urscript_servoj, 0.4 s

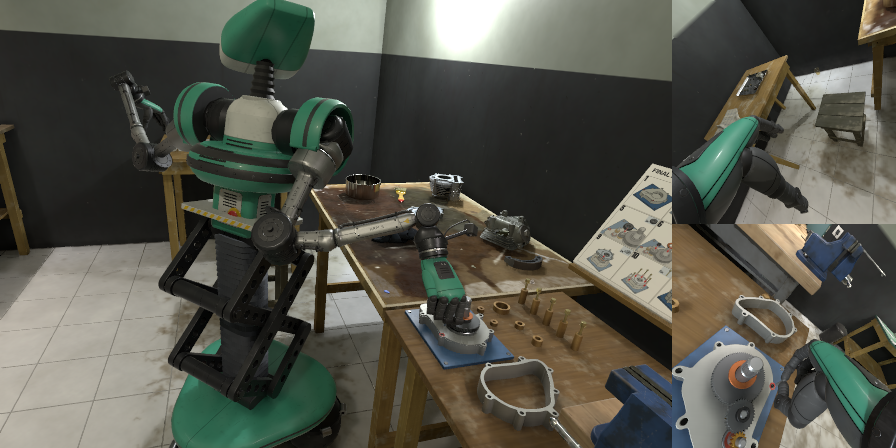R joints -41 -4 85 128 18 -94 67, -88 -605 64, -1 -1 -100, -69 -73 1, 0, tips 17 36 106, 19 53 108, 7 45 65, -10 42 58, -22 42 52. L joints 5 50 79 90 59 -115 -44, 241 677 226, 0 0 -100, -100 0 0, 96, tips 15 12 123, 21 -106 124, 4 -106 125, -13 -107 122, -28 -104 102. Torso joints 201. Base. Camera -838 -746 581, 81 44 -39, 50 -86 6
servoj([-0.7121, -0.0680, 1.4772, 2.2323, 0.3118, -1.6411, 1.1672]) # right
rq_move(255) # right
set_thumb([0.017, 0.036, 0.106]) # right
set_index([0.019, 0.053, 0.108]) # right
set_middle([0.007, 0.045, 0.065]) # right
set_ring([-0.010, 0.042, 0.058]) # right
set_little([-0.022, 0.042, 0.052]) # right
servoj([0.0848, 0.8727, 1.3761, 1.5736, 1.0240, -2.0081, -0.7638]) # left
rq_move(0) # left
set_thumb([0.015, 0.012, 0.123]) # left
set_index([0.021, -0.106, 0.124]) # left
set_middle([0.004, -0.106, 0.125]) # left
set_ring([-0.013, -0.107, 0.122]) # left
set_little([-0.028, -0.104, 0.102]) # left
set_torso([0.201])
set_base([0.000, 0.000, 0.0000])

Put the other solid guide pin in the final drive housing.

servoj([-0.7508, -0.0868, 1.4272, 2.2160, 0.3128, -1.5849, 1.2179]) # right
rq_move(254) # right
set_thumb([0.018, 0.040, 0.104]) # right
set_index([0.020, 0.050, 0.106]) # right
set_ring([-0.010, 0.041, 0.058]) # right
servoj([0.0853, 0.8739, 1.3774, 1.5737, 1.0249, -2.0099, -0.7630]) # left
